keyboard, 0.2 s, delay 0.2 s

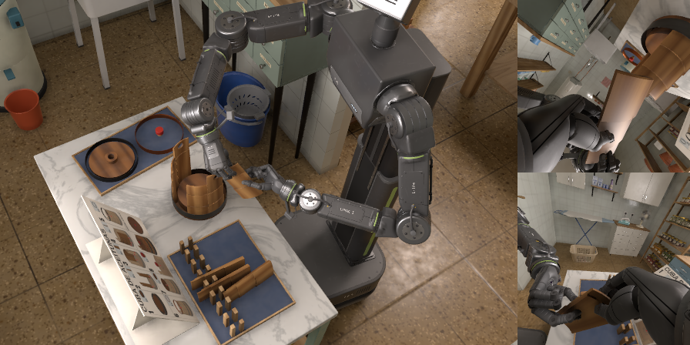R -5 1296 917, 44 89 8, 8 4 -100, 0, tips 12 33 103, 20 46 105, 5 46 104, -8 34 53, -18 33 48. L 35 1343 922, -98 -10 -15, 16 -4 -99, 4, tips 13 -32 104, 20 -49 105, 5 -48 105, -9 -36 47, -18 -36 43. Base. Camera 1637, 5 82 58, 100 -6 0

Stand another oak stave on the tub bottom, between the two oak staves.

R> x1 little 0 0 -1 L> x1 thumb -3 27 14 index 3 -16 7 middle 0 -14 7
